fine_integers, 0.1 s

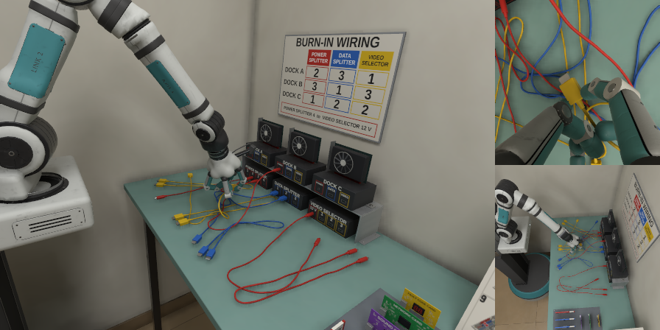R 573 -52 899, 43 16 -89, -84 -30 -46, 38, tips 0 28 100, 16 -2 145, 16 22 108, -16 22 108, -16 -2 144. Base. Camera 111 -751 1305, 56 75 -36, 81 -58 6
57327,-5210,89863,-22305,15711,-3745,3844,0,2779,10032,1575,-204,14453,1581,2214,10816,-1567,2159,10787,-1553,-212,14434,0,0,0

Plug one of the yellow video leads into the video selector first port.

57850,-10889,89676,-21496,17144,-4202,3884,0,2851,9997,-197,-99,13397,1571,2209,10821,-1600,2185,10810,224,-120,13361,-2,0,0
